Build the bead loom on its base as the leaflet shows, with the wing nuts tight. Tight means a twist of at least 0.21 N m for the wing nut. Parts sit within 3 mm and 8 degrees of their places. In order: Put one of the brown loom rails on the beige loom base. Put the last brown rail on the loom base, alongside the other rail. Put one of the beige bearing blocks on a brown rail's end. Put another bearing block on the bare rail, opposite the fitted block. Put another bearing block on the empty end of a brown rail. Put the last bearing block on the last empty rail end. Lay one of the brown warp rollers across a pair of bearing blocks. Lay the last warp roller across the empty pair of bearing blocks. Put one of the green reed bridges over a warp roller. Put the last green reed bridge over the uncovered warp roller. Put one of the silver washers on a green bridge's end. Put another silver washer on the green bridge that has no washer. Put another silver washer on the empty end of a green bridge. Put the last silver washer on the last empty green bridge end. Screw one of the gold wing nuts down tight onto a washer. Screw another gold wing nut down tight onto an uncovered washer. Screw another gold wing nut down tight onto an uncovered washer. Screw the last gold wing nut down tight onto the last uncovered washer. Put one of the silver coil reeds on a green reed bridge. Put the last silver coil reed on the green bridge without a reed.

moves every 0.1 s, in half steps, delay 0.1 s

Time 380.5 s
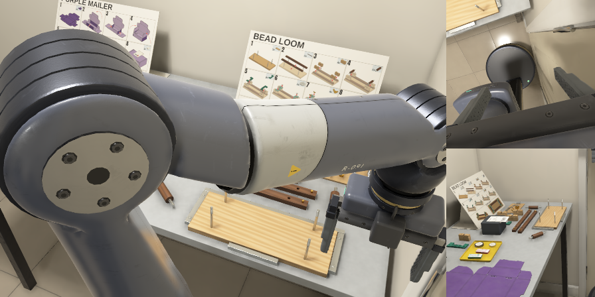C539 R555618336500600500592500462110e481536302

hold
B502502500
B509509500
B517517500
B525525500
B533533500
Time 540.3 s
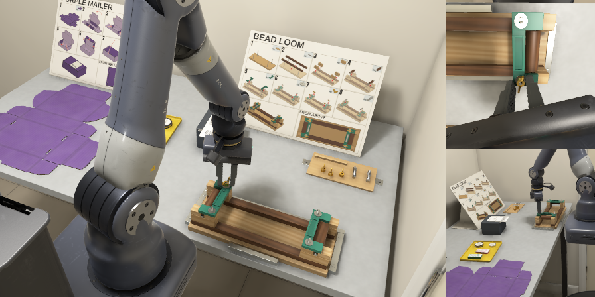C539 R508675432500600500400500498025e482543399

R500500498500382502500
R500500498500380502500
R502500498502382502500
R500500498500382502500
R500500500500382500500
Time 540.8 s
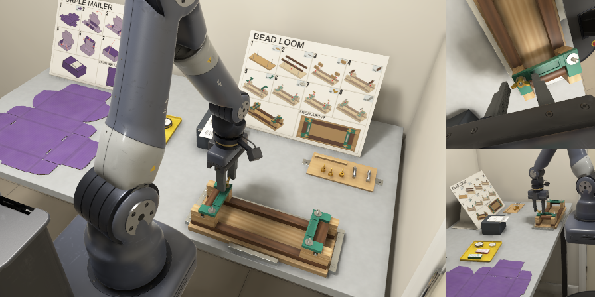C539 R508675432500600500458500409039e482543399

R500500500500382500500
R500498498500382500500
R500498500500382502500
R500500500500384502500
R500500498500384500500
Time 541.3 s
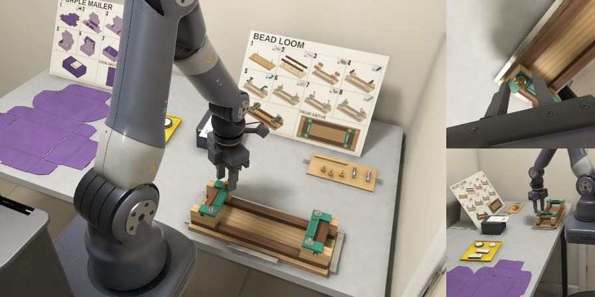C539 R508675432500600500564500423039e482543399

R500500498500382500500
R500500500500382502500
R500500500500382502500
R500498498500382500500
R500498498500382500500
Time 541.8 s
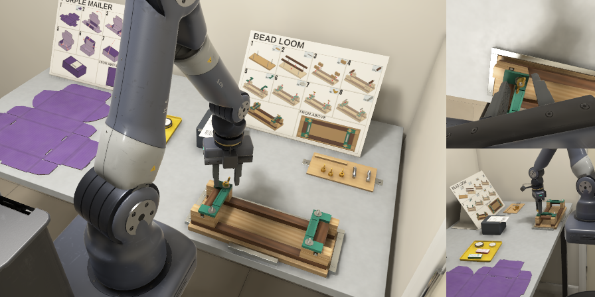C539 R508675432500600500597500523039e482543399

R500500500500382500500
R500500500500380502500
R500500498500382502500
R502500498502382500500
R500500498502382500500
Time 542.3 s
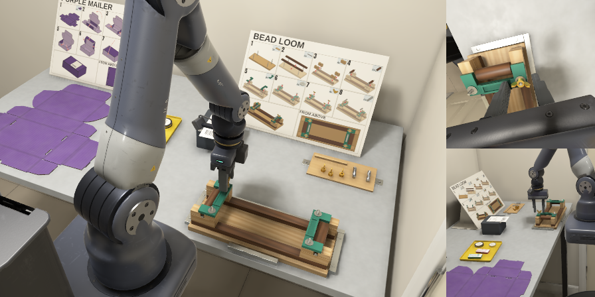C539 R508675432500600500521500598039e482543399

R500498500500382500500
R500498500500390500461
R500500500500430500500
hold
hold
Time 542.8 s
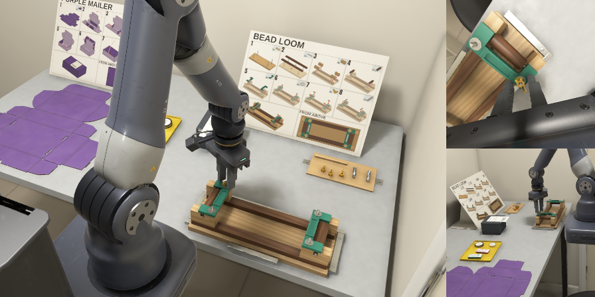C539 R508675432500600500439500579022e482543399

hold
hold
R500498500500508500500
R500498500500550500500
R500498500500594500500
